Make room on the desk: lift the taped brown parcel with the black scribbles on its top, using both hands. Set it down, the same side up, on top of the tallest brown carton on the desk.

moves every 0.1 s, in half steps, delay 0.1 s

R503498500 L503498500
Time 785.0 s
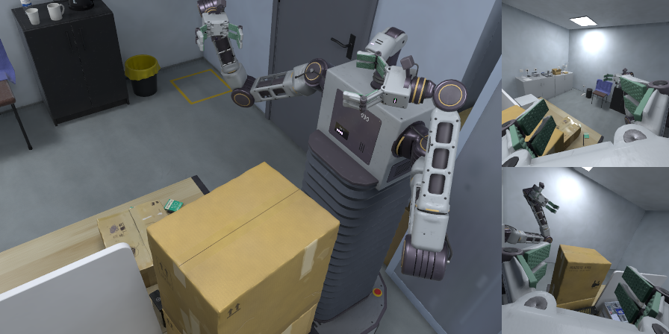C543 R484669571523508403403498477112e505757639 L567646487409507540534462586112e618727413

R490500497503504497500 L491504498498498496500
R471504491504508493500 L473512498496492489500
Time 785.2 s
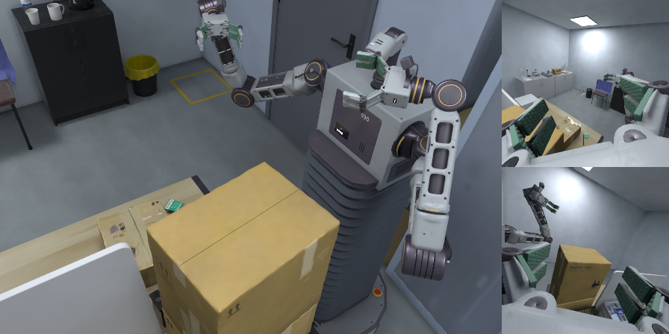C543 R483669571523508403403498477112e505757639 L567646487408508540534462586112e618727413

R451510487506512487500 L450522497493486481500
R433514483510516482500 L432532497491482474500
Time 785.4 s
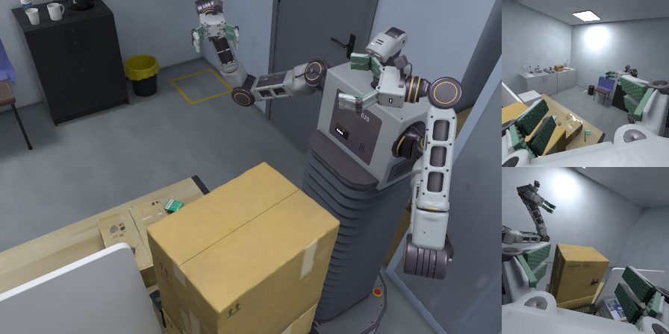C543 R479670569520509402402502480112e505756640 L563648487408513536529462588112e618725413

R426516482513518482500 L425538499490482471500
R429518482513516482500 L425542502490480471500e469454508
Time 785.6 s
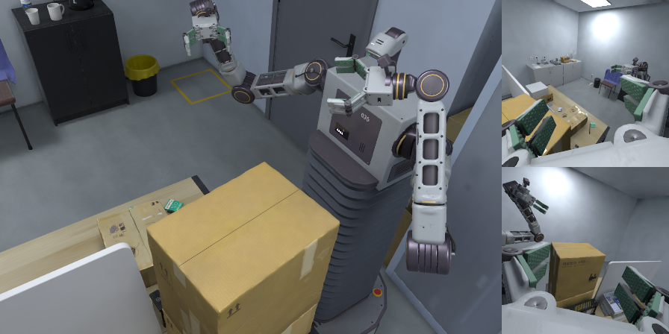C543 R471672567515512402401510486112e505755642 L555652486407524529519463591112e618720412

R433518480511516483500e496484507 L427544506488480471500e459454515
R437516478511518483500e489476504 L428544510486480473500
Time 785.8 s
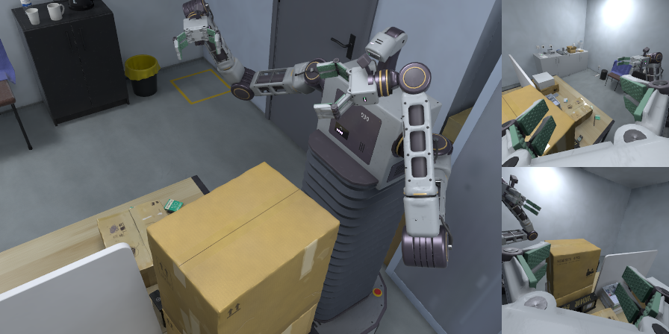C543 R463674565510516402402517492112e505751644 L546656487409535522509465593112e615715413

R440516478511516483500 L430548514486478473500
R444512479511516483500 L429548519485478474500
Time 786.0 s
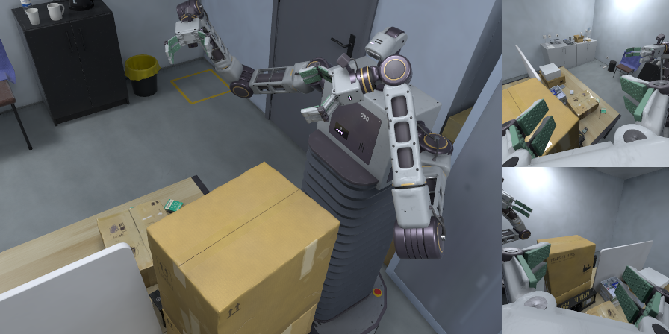C543 R456676563506519402403523499112e504749644 L538662488412545513498469595112e610710415

R446512480513516485500 L431548523484478476500
R447514479513516485500 L431552526480478478500
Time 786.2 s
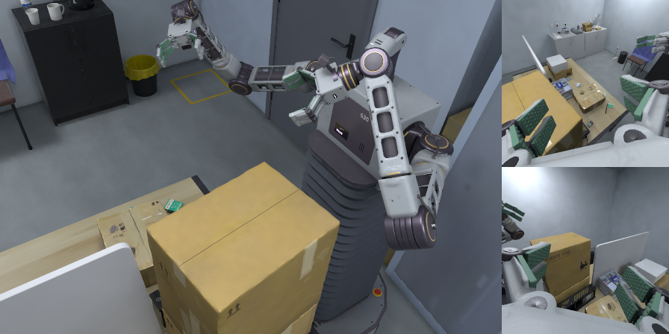C543 R450678561502524403405529505112e502746645 L530667490416554503488475596112e605704418

R450512479512514486500 L433556530478478479500
R451512477512514486500 L433558533476480482500
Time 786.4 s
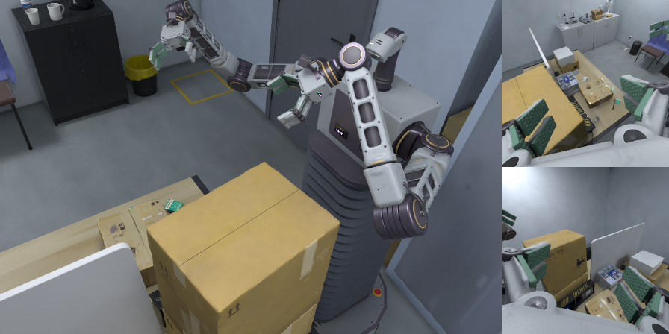C543 R443680559498528404407534512112e501742645 L522673493421561492478484596112e598700422

R451510480510514485500 L433560533475480484500
R451510480510514485500 L433564533472480487500
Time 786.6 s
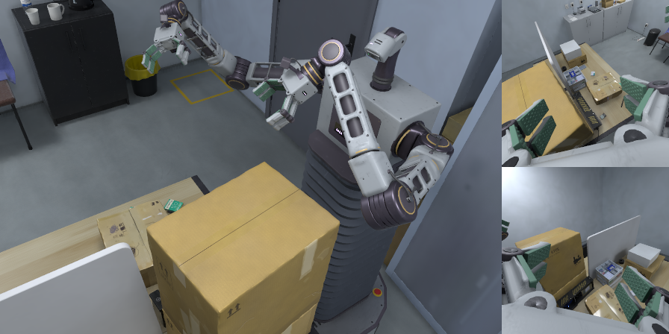C543 R437682556496533406410539518112e499739643 L514680496426565481470495595112e592696428

R451510480510514488500 L432566531471482488500
R450510479510514488500e478480461 L431568528468486491500
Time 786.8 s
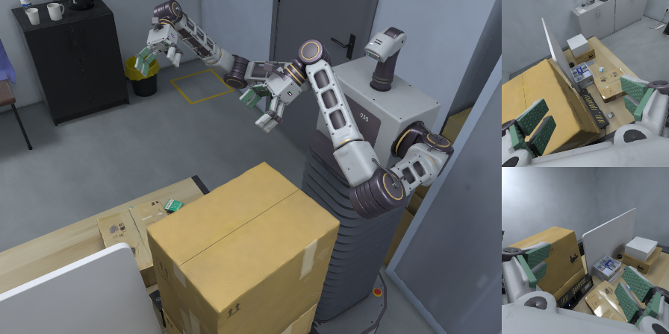C543 R432684555493536407413543523112e497736641 L507687500432566469464506593112e586692434

R448510477510516485500 L431570523468490494500e464462558
R448510477509516484500 L429568519470492495500e481438557
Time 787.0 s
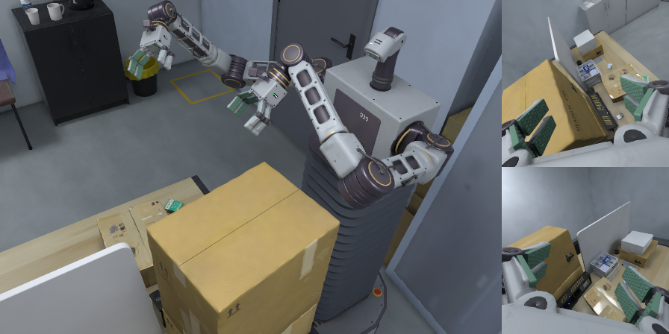C543 R425685553491540409417547529112e495734638 L499695503436564458459519590112e580690441

R447510479509516484500 L430566509471496497500e485440558
R444512479510516485500 L429568503474502496500e477476552
